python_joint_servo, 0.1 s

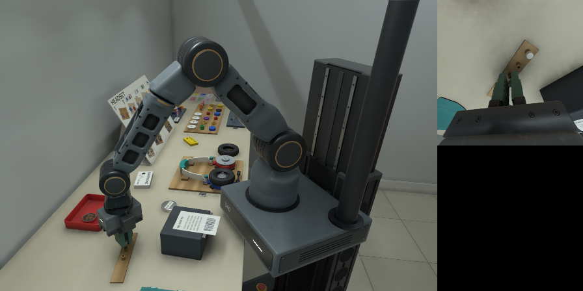R joints 8 36 111 0 33 -117, 482 -58 37, 0 0 -100, -95 -32 0, 9. Torso joints 503. Base. Camera 531 601 621, -39 -81 -44, -91 42 3
arm.servo_j([0.136, 0.636, 1.938, 0.000, 0.570, -2.035])
arm.gripper.move(0.009)
torso.move(0.503)
base.move(0.000, 0.000, 0.000)

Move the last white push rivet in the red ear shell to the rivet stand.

arm.servo_j([0.135, 0.652, 1.932, 0.000, 0.558, -2.035])
arm.gripper.move(0.000)
